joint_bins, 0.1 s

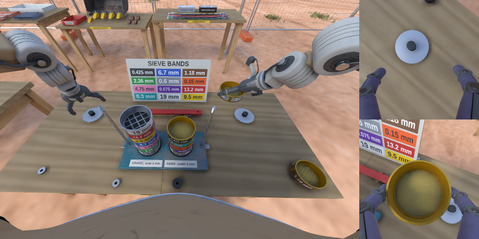R joints 120 42 -119 116 -48 -17 -131, 513 -222 201, 61 21 -77, 35 -94 2, 101, tips 0 -60 147, 0 58 147. L joints 113 45 -126 90 -68 -7 -95, 488 448 118, 28 25 -93, 66 -75 0, 121, tips 0 69 146, 0 -68 147. Torso joints 469. Base. Camera 99 2 545, 59 1 -80, 2 -100 0

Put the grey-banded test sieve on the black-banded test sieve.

131 119 133 133 124 130 141 174 128 128 128 128 128 128 118 129 132 113 134 128 114 243 128 128 128 128 128 128 128 128 128 128
